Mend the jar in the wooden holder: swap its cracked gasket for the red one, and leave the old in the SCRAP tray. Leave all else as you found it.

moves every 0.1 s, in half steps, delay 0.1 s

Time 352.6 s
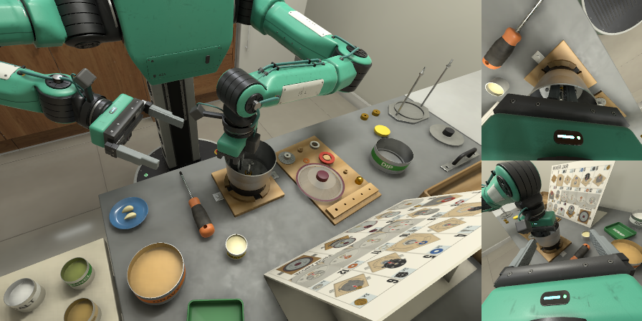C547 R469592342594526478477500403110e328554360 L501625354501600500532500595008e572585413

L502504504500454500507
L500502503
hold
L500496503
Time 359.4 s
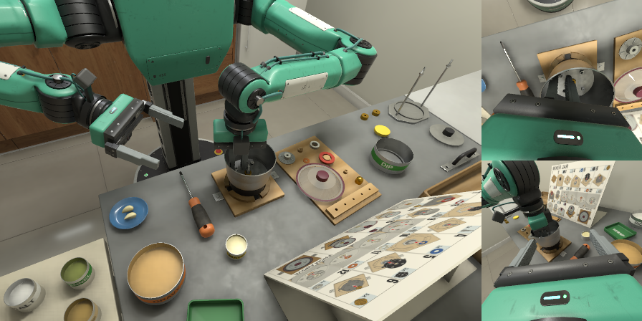C547 R469592342594526478477500403110e328555360 L502623354500600500600500498014e573580413

L499498504500616500500
L500498503500616500500e500492500
L500498503500616500500
L500500503500614500500
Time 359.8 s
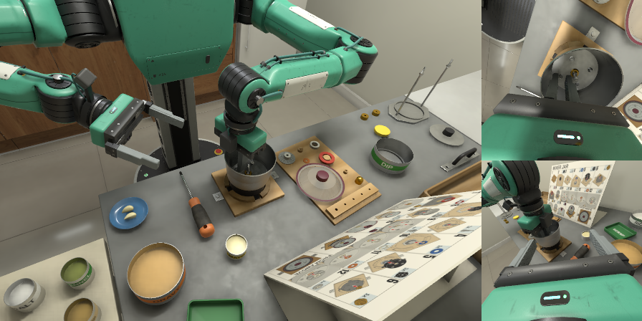C547 R469592342594526478477500403110e328554360 L502622354500600500573500431014e573579413

L499500504500614500500
L500498503500614500500e500494500
L500498503500614500500
L502498501500614500500
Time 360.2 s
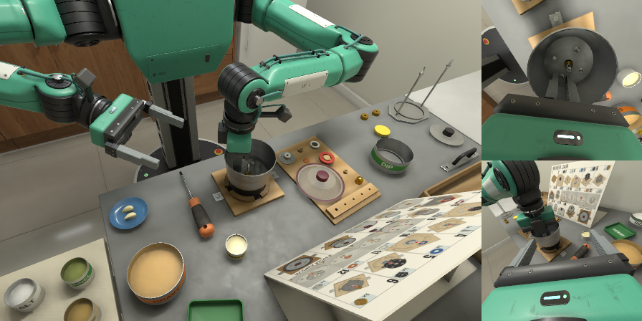C547 R469592342594526478477500403110e328554360 L501623354500600500497500400015e573578413

L500506503500590500500
L497516503500544500500
L496520505
hold
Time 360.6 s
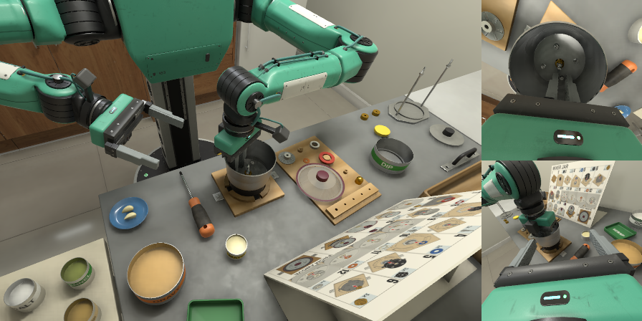C547 R469592342594526478477500403110e328554360 L501625354500600500440501420015e573579413

L500502503499500502500
hold
hold
L500500503500500500485
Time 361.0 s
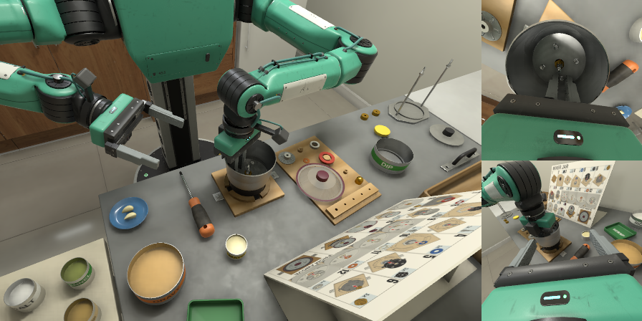C547 R469592342594526478477500403110e328554360 L501625354500600500440500420015e573579413

hold
hold
hold
L500500503500474500500
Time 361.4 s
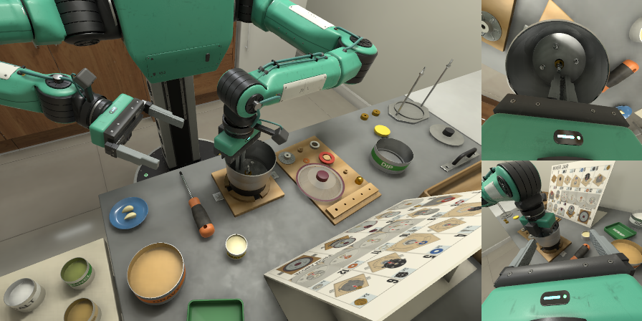C547 R469592342594526478477500403110e328554360 L501625354500600500440500420008e573579413

L500500503500430500500
L500500503500396500500
L500500503500386500500
L500500503500384500500e498506499
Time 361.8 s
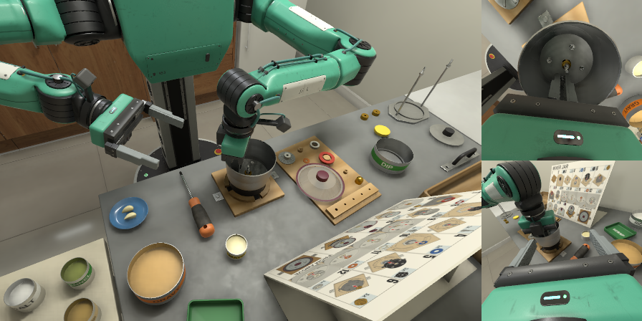C547 R469592342594526478477500403110e328554360 L501625354500600500488500401008e573581413

L500500503500384500500
L500500503500384500500
L500502506500382500500
L502502504501380498500
